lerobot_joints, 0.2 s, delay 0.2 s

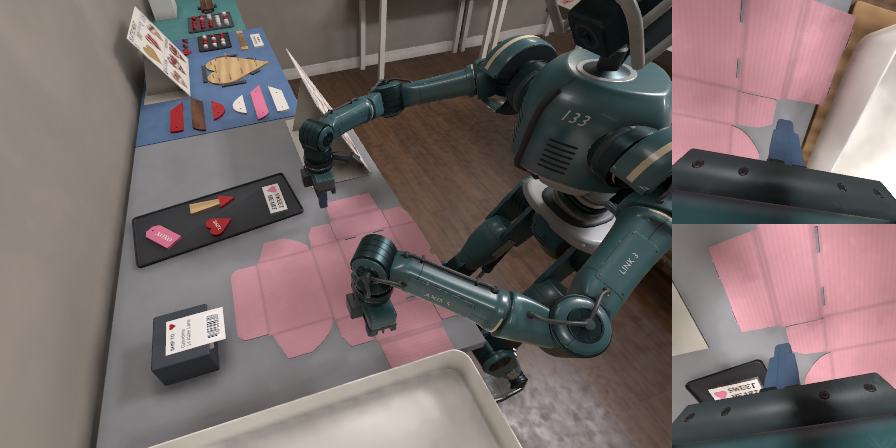R joints 73 26 -66 72 69 -101 39, 562 -180 82, -1 -3 -100, -1 100 -3, 0. L joints 69 29 -60 74 65 -103 38, 561 202 80, 1 2 -100, -1 100 2, 0. Torso joints 366. Base. Camera 695 557 756, -15 -69 -71, -96 27 -5
{"right_j1.pos": 72.7, "right_j2.pos": 26.5, "right_j3.pos": -65.7, "right_j4.pos": 71.7, "right_j5.pos": 68.9, "right_j6.pos": -101.4, "right_j7.pos": 39.3, "right_grip.pos": 0, "left_j1.pos": 69.2, "left_j2.pos": 28.9, "left_j3.pos": -60.2, "left_j4.pos": 73.9, "left_j5.pos": 65.5, "left_j6.pos": -102.9, "left_j7.pos": 38.0, "left_grip.pos": 0, "t1.pos": 365.7, "forward.pos": 0.0, "left.pos": 0.0, "turn_left.pos": 0.0}

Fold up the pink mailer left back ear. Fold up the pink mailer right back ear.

{"right_j1.pos": 67.7, "right_j2.pos": 24.9, "right_j3.pos": -67.9, "right_j4.pos": 64.8, "right_j5.pos": 64.3, "right_j6.pos": -93.8, "right_j7.pos": 34.4, "right_grip.pos": 0, "left_j1.pos": 64.3, "left_j2.pos": 26.8, "left_j3.pos": -62.6, "left_j4.pos": 67.7, "left_j5.pos": 60.8, "left_j6.pos": -95.5, "left_j7.pos": 34.7, "left_grip.pos": 0, "t1.pos": 365.8, "forward.pos": 0.1, "left.pos": 0.0, "turn_left.pos": 0.0}
